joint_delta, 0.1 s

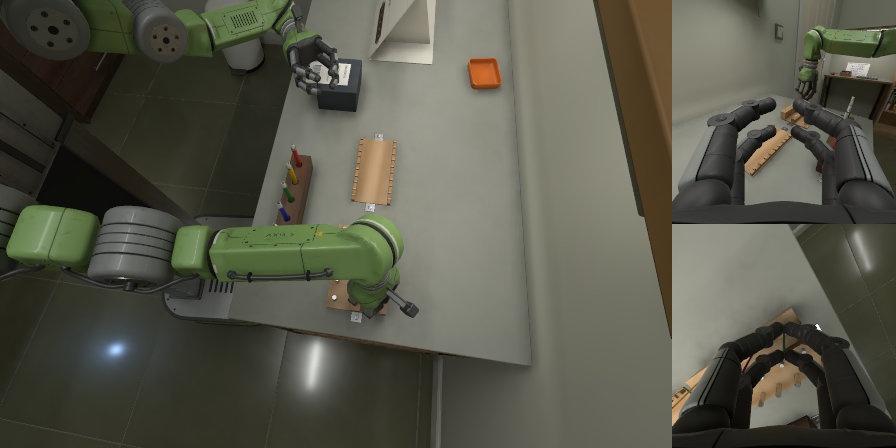R joints -3 11 41 43 140 108 -83, 604 -193 64, 11 -9 -99, -62 -78 0, 0, tips 19 -7 147, 18 8 147, -18 7 146, -18 -7 146. L joints 45 -15 58 33 135 -133 34, 477 251 190, 49 -87 0, -87 -49 0, 18, tips 18 17 147, 18 -17 147, -18 -17 147, -18 17 146. Torso joints 776. Base. Camera 561 -295 716, -7 37 -93, 100 6 -5

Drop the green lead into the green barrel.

R500491523506487526485501t500502499i500498499m500499500r500501500 L500500500500500500500499t500500500i500500500m500500500r500500500 B500500500
